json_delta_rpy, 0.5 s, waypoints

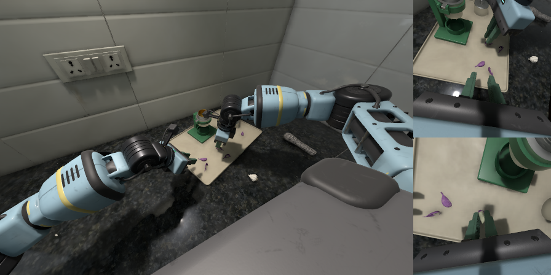R 528 -281 43, 19 6 -98, 73 -68 10, 12. L 479 -127 86, 22 -64 -73, -95 -33 1, 26. Base. Head -27 45. Camera 169 -37 512, 63 -32 -71, -46 -89 0

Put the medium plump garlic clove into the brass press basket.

{"right": {"position": {"x": 48.8, "y": 4.8, "z": 116.1}, "rotation": {"roll": 11.7, "pitch": -8.5, "yaw": -21.4}, "grip": 0.10}, "left": {"position": {"x": -0.2, "y": -0.1, "z": 0.2}, "rotation": {"roll": 0.1, "pitch": -0.1, "yaw": -0.1}}}
